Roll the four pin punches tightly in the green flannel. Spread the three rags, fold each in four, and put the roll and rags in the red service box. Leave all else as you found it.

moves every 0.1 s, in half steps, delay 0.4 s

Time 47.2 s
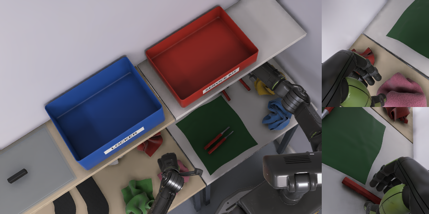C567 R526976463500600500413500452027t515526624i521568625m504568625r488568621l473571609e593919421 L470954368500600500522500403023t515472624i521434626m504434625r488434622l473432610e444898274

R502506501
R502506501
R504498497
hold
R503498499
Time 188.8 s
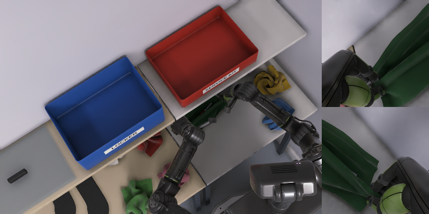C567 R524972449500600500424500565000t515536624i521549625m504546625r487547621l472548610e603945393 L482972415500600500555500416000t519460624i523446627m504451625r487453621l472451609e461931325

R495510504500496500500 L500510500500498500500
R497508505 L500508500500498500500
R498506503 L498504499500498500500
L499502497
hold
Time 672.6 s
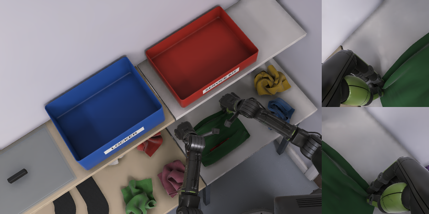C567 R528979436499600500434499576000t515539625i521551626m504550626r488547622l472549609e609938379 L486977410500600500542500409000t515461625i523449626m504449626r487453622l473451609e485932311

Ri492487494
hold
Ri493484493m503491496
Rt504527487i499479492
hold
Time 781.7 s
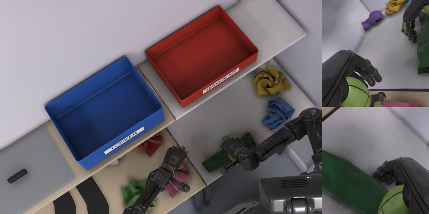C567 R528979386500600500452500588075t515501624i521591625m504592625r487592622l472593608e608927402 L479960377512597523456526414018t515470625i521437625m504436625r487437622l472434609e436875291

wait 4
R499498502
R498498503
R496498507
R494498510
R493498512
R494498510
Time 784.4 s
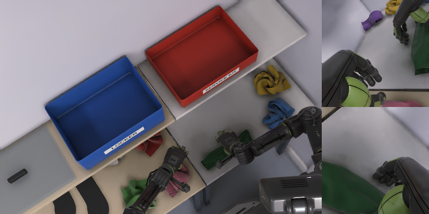C567 R524979393500600500451500587069t515503625i521587625m504587625r487588622l472589609e606925403 L479960377512597523456526414018t515470625i521437625m504436625r487437622l472434609e436875291

R491496516t500504500i500495500m500495500r500495500l500494500
R491498516500498500500t500505500i500495500m500495500r500495500l500494500
R491498516t500505500i500495500m500495500r500495500l500494500e493488508
R491498516t500505500i500495500m500495500r500495500l500494500
R491498516500498500500t500506500i500495500m500495500r500495500l500495500
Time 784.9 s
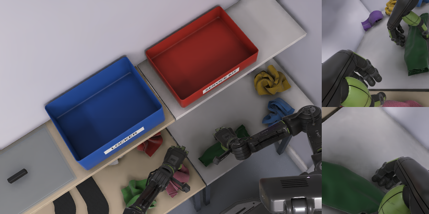C567 R521979397500600500450500587059t515506625i521580625m504579625r487580622l472579609e606924404 L479960377512597523456526414018t515470625i521437625m504436625r487437622l472434609e436875291

R492496514t500506500i500495500m500495500r500495500l500495500
R491496516t500506500i500494500m500495500r500495500l500495500
R491498516502498501500t500507500i500494500m500495500r500495500l500495500
R491498516t500507500i500494500m500495500r500495500l500495500
R493498517t500508500i500494500m500494500r500495500l501495500
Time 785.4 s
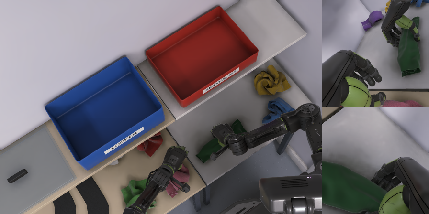C567 R518979402500600500448500586048t515509624i521572626m504572625r487572622l472570609e604922405 L479960377512597523456526414018t515470625i521437625m504436625r487437622l472434609e436875291

R493498517499498502500t500503500i500494500m500494500r500495500l501495500
R491498516i500493499m500493499r500494500l500495500
R491498516500498500500i500492499m500493499r500494500l500495500
R491498516i500492499m500493499r500494500l500495500
R493498512t500506499m500493499r500494499l500495500
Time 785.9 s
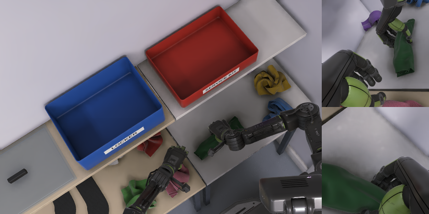C567 R515978406500600501447499585039t515511625i521565626m504566626r487566622l472562609e603921406 L479960377512597523456526414018t515470625i521437625m504436625r487437622l472434609e436875291

R496500507t500506500i500492499m500493499r500493499l500495500
Rt500506500i500492499m500493499r500493499l500495500
Ri500492499m500493499l500496500
Ri500496499m500492499r501493499
Rt500506500i499496498m501496498r501492499
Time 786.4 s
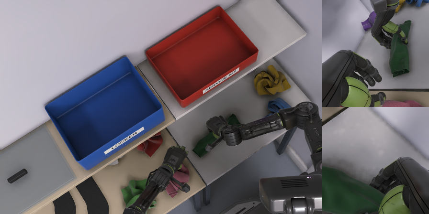C567 R513978411500600500446500584039t515505624i521559626m504559626r487559622l472555609e602920406 L479960377512597523456526414018t515470625i521437625m504436625r487437622l472434609e436875291

Rt500511500i499493497m501496497
R503500499t500515500i499491498m501495497r501496498
Rt499515500r501495498
Rm500496498
Rr501496498
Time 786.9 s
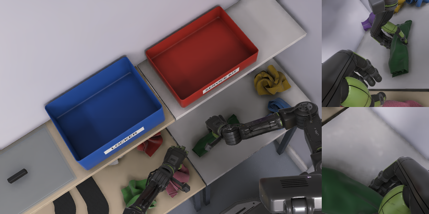C567 R512978411500600500446500584039t516502624i521556627m503555627r487553623l472549609e601920406 L479960377512597523456526414018t515470625i521437625m504436625r487437622l472434609e436875291

Rm500496498r501495498
hold
Rr501496498
hold
hold
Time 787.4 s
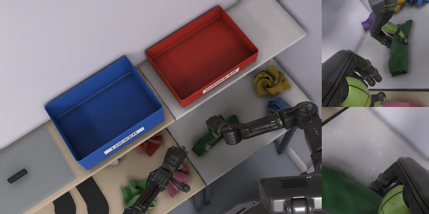C567 R512978411500600500446500584038t516501624i521555627m504554626r487552623l472549609e601920406 L479960377512597523456526414018t515470625i521437625m504436625r487437622l472434609e436875291

hold
R505500496t499515500i500496498m500499499r500500499l499503501
R506498494t499512500i500512501m500512501r500509500l497514503
R507498492t499508500i500522500m500523500r500527500l498528502
R507498492t499505500i500526499m500527499r500531499l501532500
Rt499502500i500523496l503524498
Ri500513497m500511499
Rl502505498
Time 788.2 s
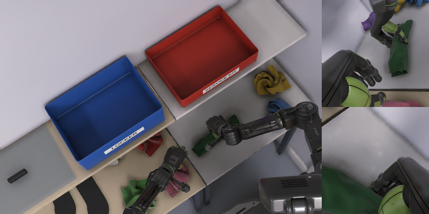C567 R512978411500600500446500584038t516502624i521555627m504555626r487553623l471551610e602920406 L479960377512597523456526414018t515470625i521437625m504436625r487437622l472434609e436875291

Ri500501500
Rt500501500
hold
hold
hold
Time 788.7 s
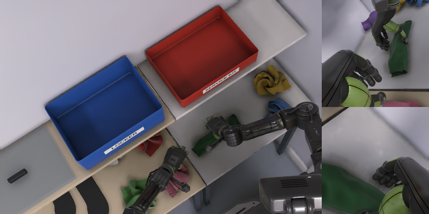C567 R513978410500600500446500584062t515508624i521585625m504585625r487586622l472586610e602921406 L479960377512597523456526414018t515470625i521437625m504436625r487437622l472434609e436875291

Rt501501500
R502496501
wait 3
R503490499
R503478499t500502500
R504466500500498500500t500501500e501482510
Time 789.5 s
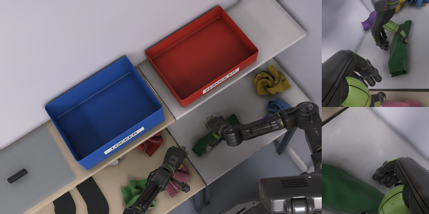C567 R513978410500600500446500584063t515508624i521585625m504585625r487586622l473588609e602920406 L479960377512597523456526414018t515470625i521437625m504436625r487437622l472434609e436875291

R509462500e507476513
R519462506502498501500t499499500
R532468513502496501500
R546474521503492502500
R557480525503490504500
R567484528503490504500
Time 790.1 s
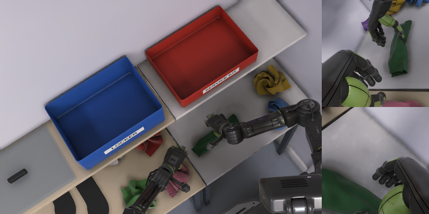C567 R514972410500600500445499584062t516509624i521585625m504585625r487586622l473588609e603917408 L479960377512597523456526414018t515470625i521437625m504436625r487437622l472434609e436875291

R570484530503488502500
R569486532503488502500e584464494
R569486532503490502500e579462489
R570486530503490502500e579464482
R568486529503488504500e574464478
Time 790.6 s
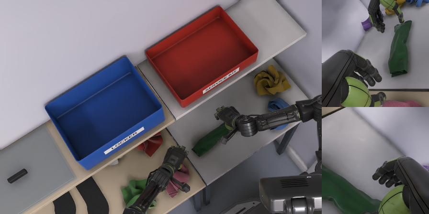C567 R527965417497600503440496580062t515508624i521585625m504585625r487586622l473588609e619911409 L479960377512597523456526414018t515470625i521437625m504436625r487437622l472434609e436875291

R503498499500500500500
hold
L504498500
hold
hold
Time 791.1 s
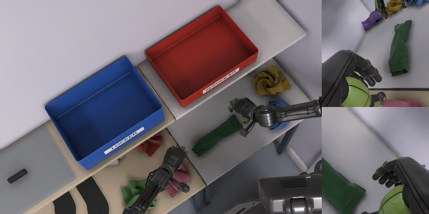C567 R540963423496600505433493574062t515508624i521585625m504585625r487586622l473588609e636904407 L478960377512597523456526414018t515470625i521437625m504436625r487437622l472434609e436874291

hold
Re498516495
Re499536486
Re502546480
Re499550477
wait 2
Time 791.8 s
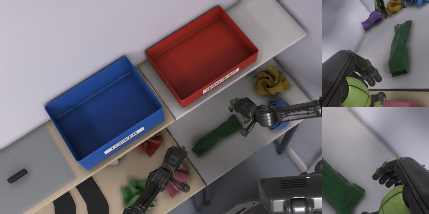C567 R540962424495600505433493574062t515508624i521585625m504585625r487586622l473588609e636905406 L479960377512597523456526414018t515470625i521437625m504436625r487437622l472434609e436875291

hold
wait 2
R496498495500504500500
R489498491498506499500
R480498487498510499500
R474498485498514499500
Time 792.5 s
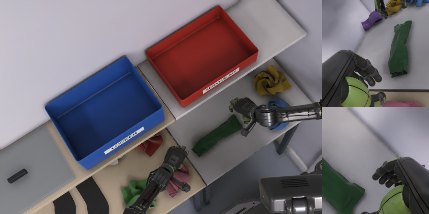C567 R541962424495600505433493574062t515508624i521585625m504585625r487586622l473588609e637909405 L479960377512597523456526414018t515470625i521437625m504436625r487437622l472434609e436875291

R473500483497514498500
R475500484497514498500
R480498487499512497500
R485498489501508498500
hold
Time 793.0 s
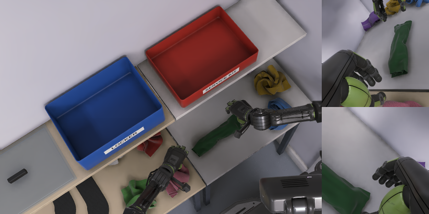C567 R536963421496600504439494579062t515508624i521585625m504585625r487586622l473588609e631912406 L479960377512597523456526414018t515470625i521437625m504436625r487437622l472434609e436875291

hold
hold
R501498498
hold
Re500524488
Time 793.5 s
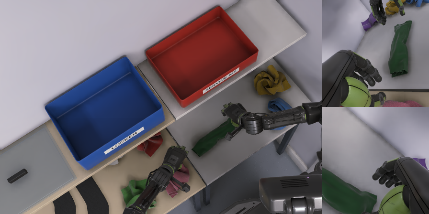C567 R531963418498600503446496584062t515508624i521585625m504585625r487586622l473588609e623915407 L479960377512597523456526414018t515470625i521437625m504436625r487437622l472434609e436875291

Re500550472
Re497560464
Re493560459
R503500499500500500500e488560456
Re485560453
Re478558449
Re473556446
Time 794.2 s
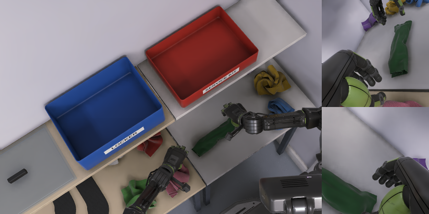C567 R531963418498600503446496584062t515508624i521585625m504585625r487586622l473588609e623924402 L479960377512597523456526414018t515470625i521437625m504436625r487437622l472434609e436875291

Re469554444
Re464550441
R501498498500500500500e459546438
Re467532452
hold
